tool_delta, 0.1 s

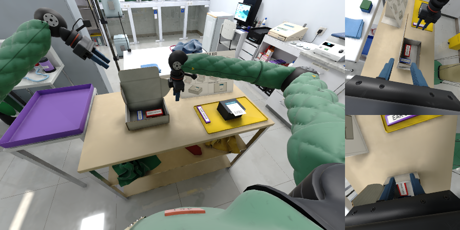R 22 462 568, -2 100 5, 24 6 -97, 39. L -314 279 588, 60 79 15, 24 0 -97, 45. Base. Head -14 47. Camera 1443, 0 74 67, 100 0 0

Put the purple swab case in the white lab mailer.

R543512506500501494500 L500500500500500500500 B500500500
